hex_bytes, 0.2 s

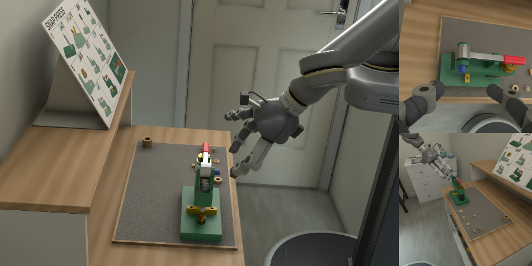R 128 562 976, -52 84 15, 2 -17 99, 59, tips 0 -41 176, 30 125 157, 0 40 178, -30 124 157. Camera 1546, 3 46 89, 100 -7 0

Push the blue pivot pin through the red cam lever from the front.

8308565ED8008008009BD800800800800800800800800800800800800
